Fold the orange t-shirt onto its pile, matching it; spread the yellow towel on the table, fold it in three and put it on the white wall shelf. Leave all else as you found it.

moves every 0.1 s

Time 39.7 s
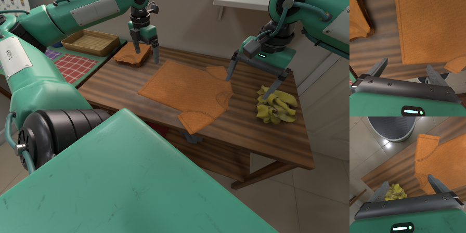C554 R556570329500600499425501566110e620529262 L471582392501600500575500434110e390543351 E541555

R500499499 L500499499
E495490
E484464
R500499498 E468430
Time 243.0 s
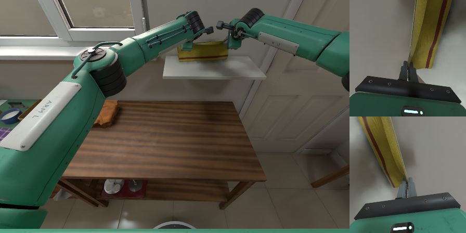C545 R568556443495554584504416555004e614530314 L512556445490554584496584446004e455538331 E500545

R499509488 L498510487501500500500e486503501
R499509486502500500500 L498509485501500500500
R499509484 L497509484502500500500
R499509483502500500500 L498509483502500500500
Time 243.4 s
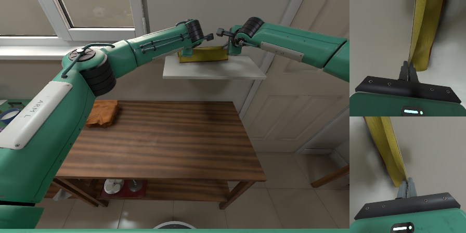C545 R568560438495552585504415552004e619532311 L511560439491551585496585448004e447538332 E500545

R499509483502500500500 L498510483502500500500
R499509484502500499500 L498508484
R499508484 L498508484501500500500
R499507484502501500500 L498508484502500500500
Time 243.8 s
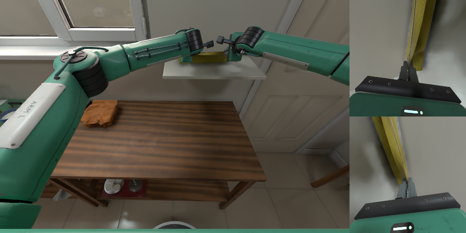C545 R568564432495550586503414550004e624534308 L511564433491549586496587450004e441540332 E500545

R499508484 L498509484
R499509484501500500500 L498509484501499500500
R499508484501500500500 L498508484501499500500
R500508483501500500500e507504495 L498509483501500500500
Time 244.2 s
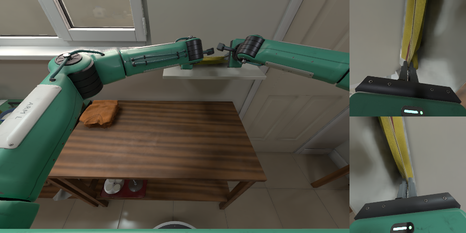C545 R568568425496548588504413548004e629536305 L511568426490548587497588452004e436541333 E500545

R499508484501500500500e507502494 L498508484501500500500
R499507486 L498507486501500500500
R499506488501500500500 L498505488e497501500
R499504491 L499504491e499500500
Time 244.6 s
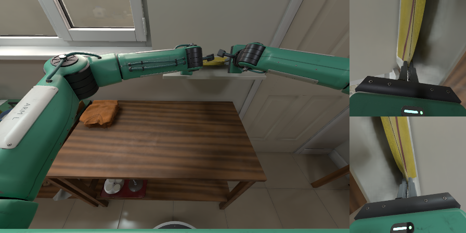C545 R568571421495547588504412547004e632537302 L511571422491547588496588453004e433542333 E500545

R500502494 L499502494
R499499496 L498501496
hold
R499498499
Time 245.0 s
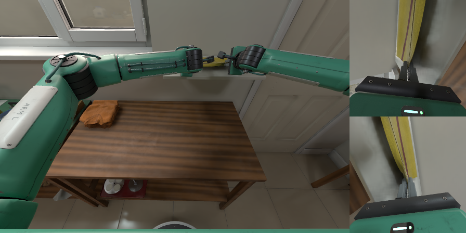C545 R568572419495547588504412547004e633538302 L511572420491547588496588453004e433542333 E500545

hold
hold
R499500498501500499500 L499500498501500500500
R499501497502500499500 L499501497502500500500
R499503496503500500500 L498504496503500500500
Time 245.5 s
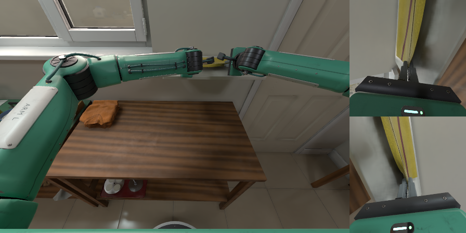C545 R568573419496546589503411546004e633539301 L511573420491545589496589454004e432542333 E500545

R499504495503500500500 L499504495503500500500
R499506494503500500500 L499505495503500500500
R499505495503500500500 L499505495503500500500
R498504496503500500500 L499506495503499500500
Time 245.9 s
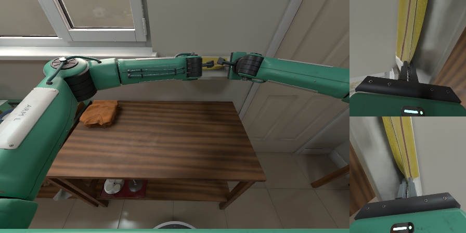C545 R567575417495542591504409542004e634542300 L511574419491540591497591459004e431544333 E500545

R498503496 L499507495
L499507495499500500500
hold
hold
hold
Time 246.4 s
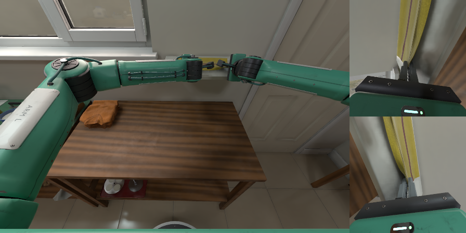C545 R567576417495541591504409541004e635543300 L511574419491538592497592462004e431545333 E500545

R499496498500500500508 L499501495497500501509
R499493498500500500522 L499496494497500501522
R499491497 L499495493
R498497495 L499498491
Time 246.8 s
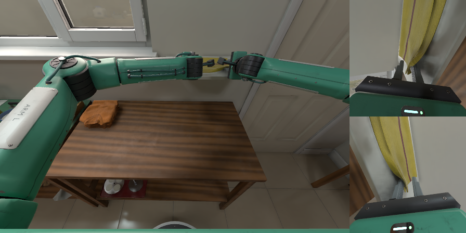C545 R568574417495540592504408540025e635542299 L511572418490538592497592461023e431543333 E500545

R498497494
R499497495 L500499494
R499498496 L500499495
R499499496 L499499495
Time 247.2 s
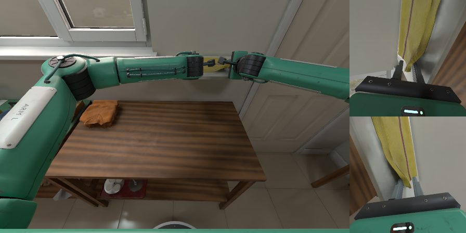C545 R567573415495541591504409541026e636542299 L511571417490540591497591460026e431543333 E500545

R499498493 L499498493
R499498490 L499498490
R499497488 L499498487
R498498487 L499498487e497497499
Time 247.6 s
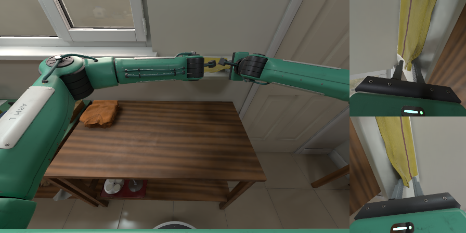C545 R568573413495541591504409541026e637542297 L511571414490540591497591459026e430542333 E500545

R498497487 L498498487e497496499
R499497487 L498497487
R499494486 L498494486
R499490484e504495494 L499490485
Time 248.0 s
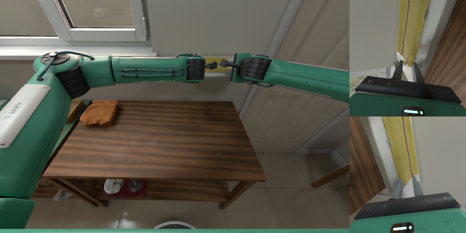C545 R567572407495541591504409541026e639542295 L511570408490540591497591459026e428540332 E500545

R499485483e504491493 L499486483
R499481482 L499482482
R498480482 L499480482
R498481484 L499481484
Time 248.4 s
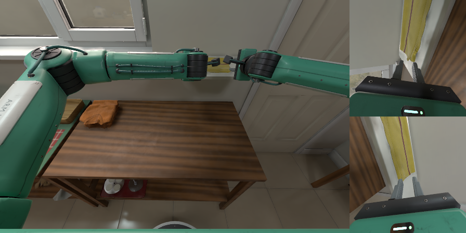C545 R567565400495541591504409541026e642538291 L511563401491540591497591459026e427536332 E500545

R499484488 L498485488
R499489492 L499489492
R499494495 L499494496
hold
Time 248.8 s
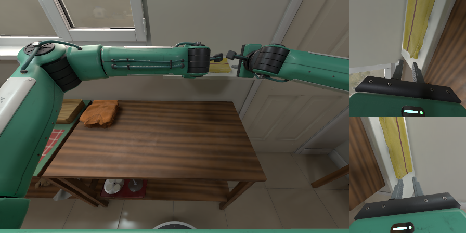C545 R567560397495541591504409541026e643537289 L511559398490540591497591459026e426534331 E500545

hold
hold
L498499498
R499499498500501500509 L498499498500500500510
R500499497 L495499498
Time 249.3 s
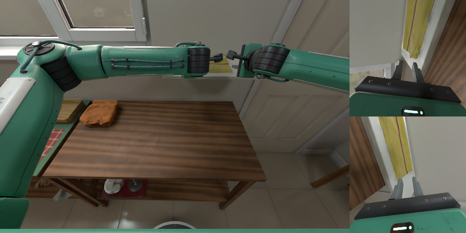C545 R567560396496541591504409541034e643537289 L511559398490540591497591459033e426534331 E500545

R502499495498500500511 L492499496500500500511
R507500492 L485498494
R511500488497500500509 L479498491500500500510e480497496
R515500485497500499500 L473498489
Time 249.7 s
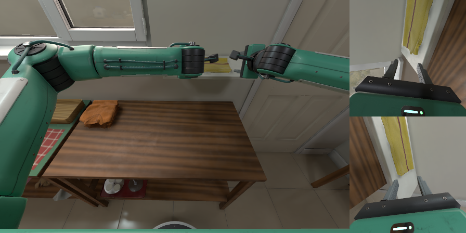C545 R570561394496543590504410544054e645537286 L506559396490540591496591459054e420533330 E500545

R517499483497500500509 L469498488500500500509
R519500482498500500500 L465499487
R521500481498500500510 L463498486500500500509
R523501479497500500500 L461498485e463500487
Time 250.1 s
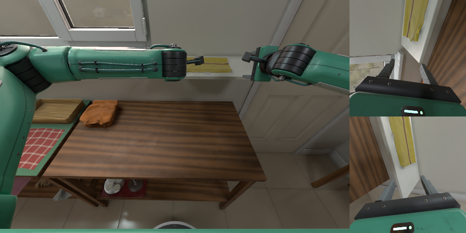C545 R578561387496547588504412547073e651539277 L492558391491540591496591459072e407533327 E500545

R523500478497500500509 L460498485500500500510e463500485
R522500479497500500500 L460499485e462501483
R521500480497500500509 L462498486500500499509e466503483
R520501482497500500500 L464498487e467502482
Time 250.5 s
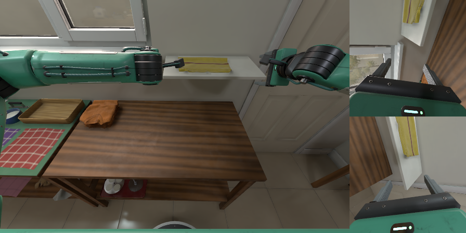C545 R587561379495550587504414550090e656541265 L478558386491540591496591460091e391533320 E500545

R519501483497500499510 L467498488500500500509
R516500485497500499500 L471499489
R513500487498500500509 L476499491500499500510
R509500490498500500500 L483499493
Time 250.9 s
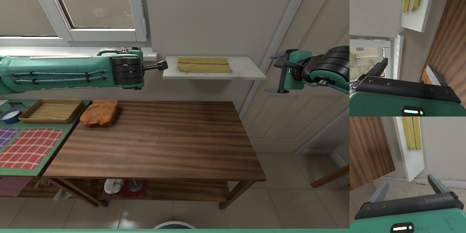C545 R595562373495554584503416554110e659544257 L465558381491540591497591460110e379535313 E500545

R506500493497500500500 L489499495
L494499498
R500499498 L497499499
hold
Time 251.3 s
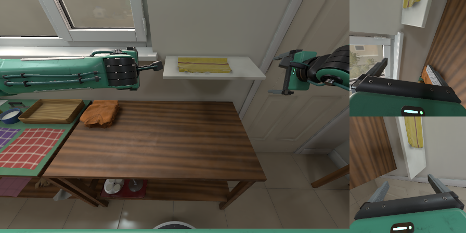C545 R597563371495556583504417556110e660545255 L462558380491540591497591460110e377535312 E500545

hold
hold
R499499499
hold
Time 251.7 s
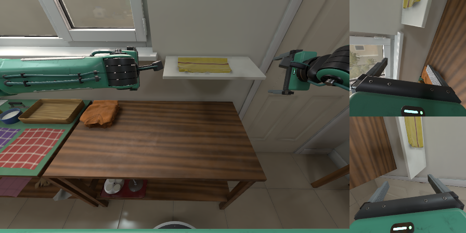C545 R597563371495556583504417556110e660545255 L462558380490540591497591460110e377535312 E500545

hold
hold
hold
hold
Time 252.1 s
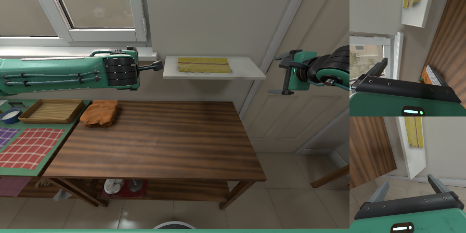C545 R597563371495556583504417556110e660545255 L462558380490540591497591460110e377535312 E500545

done
